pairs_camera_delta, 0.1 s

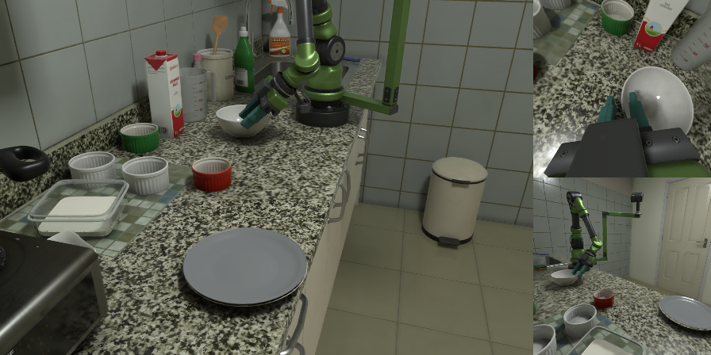R -54 -156 1212, -71 57 41, -15 -70 70, 26. Camera 476, 0 -90 -45

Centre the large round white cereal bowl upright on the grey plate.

position x=+0 y=+2 z=+2 rotation rx=+0.0 ry=+0.0 rz=-0.1
